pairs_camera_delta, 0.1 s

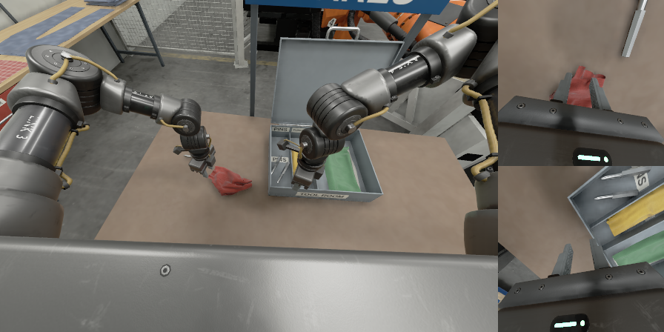R 160 53 560, -1 53 85, 41 -77 48, 33. L -173 21 717, 0 53 85, 34 -80 50, 34. Base. Head 2 58. Camera 1495, 0 -53 -85

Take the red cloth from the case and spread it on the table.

R: position x=+0 y=+0 z=+0 | L: position x=-1 y=+11 z=+17 rotation rx=+0.0 ry=+2.9 rz=+4.6 | head pan=+0.1 tilt=+0.0
